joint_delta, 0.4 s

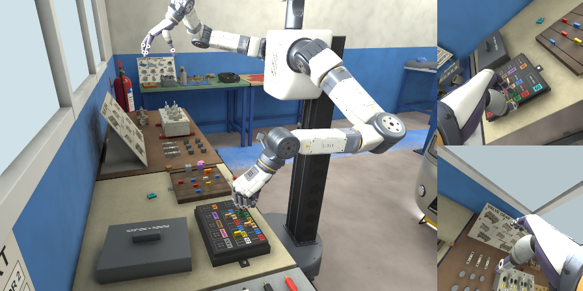R joints 99 24 -69 93 -115 99 -118, 595 -63 1261, 0 0 -100, 100 0 0, 96, tips 15 -12 123, 21 106 124, 4 106 125, -13 107 122, -28 104 102. L joints -32 49 29 111 56 -62 6, 373 492 873, -10 -8 -99, -99 -10 11, 10, tips 15 -29 124, 16 -64 125, 7 -43 74, -10 -40 66, -21 -39 60. Torso joints 764. Base. Camera 579 1133 1352, -17 -90 -39, -98 19 0

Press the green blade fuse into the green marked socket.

R501497499497499500500500t500500500 L502494490489496511492503t500501500i499497500m500500501r500500500l500500500 B500500500
